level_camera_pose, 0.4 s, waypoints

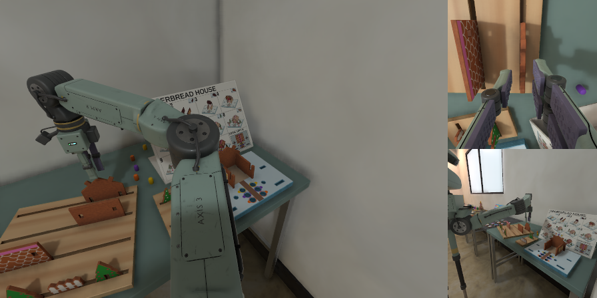R -386 400 462, -1 100 1, -30 -1 95, 25. Base. Camera 540, 0 57 82, 100 0 0
R404600365499600501470499595025 B500500500

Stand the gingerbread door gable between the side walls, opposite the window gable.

R403613366
